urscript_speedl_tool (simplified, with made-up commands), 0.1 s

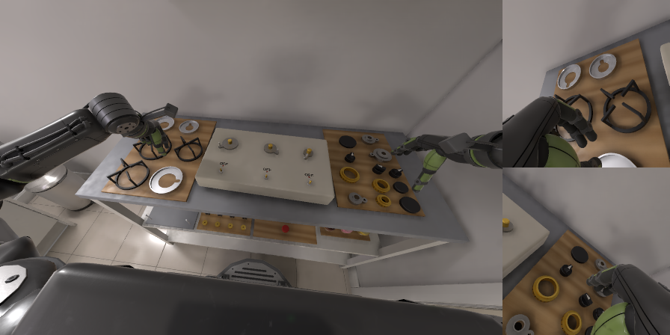R 410 357 262, -1 100 0, 10 0 99, 96, tips 15 -12 123, 21 106 124, 4 106 125, -13 107 122, -28 104 102. L -294 413 383, 3 100 -7, 34 -7 -94, 19, tips 15 -30 125, 24 -63 125, 6 -64 125, -10 -40 66, -22 -39 60. Base. Camera 545, 0 80 60, 100 0 0

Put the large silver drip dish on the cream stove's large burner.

right: speedl(in_tool([0.000, -0.004, -0.002, 0.00, 0.00, 0.00]), a=5)
right: rq_move(0)
right: set_thumb([0.000, 0.000, 0.000])
right: set_index([0.000, 0.000, 0.000])
right: set_middle([0.000, 0.000, 0.000])
right: set_ring([0.000, 0.000, 0.000])
right: set_little([0.000, 0.000, 0.000])
left: speedl(in_tool([-0.084, -0.005, 0.113, -0.02, -0.01, -0.15]), a=5)
left: rq_move(226)
left: set_thumb([0.000, 0.000, 0.000])
left: set_index([0.000, 0.000, 0.000])
left: set_middle([0.000, 0.000, 0.000])
left: set_ring([0.000, 0.000, 0.000])
left: set_little([0.000, 0.000, 0.000])
set_base([0.000, 0.000, 0.00])
